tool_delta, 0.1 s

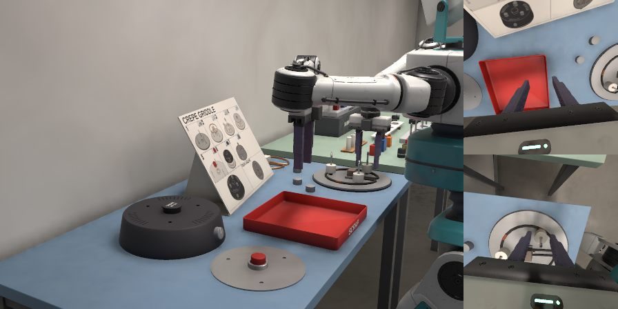R 462 455 1652, 0 100 0, 84 0 -54, 50. L 197 363 1343, 0 100 0, 46 0 89, 62. Base. Camera 502, 0 25 97, 100 0 0

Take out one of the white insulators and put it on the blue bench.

R500500509500500500460 L500500500 B500500500
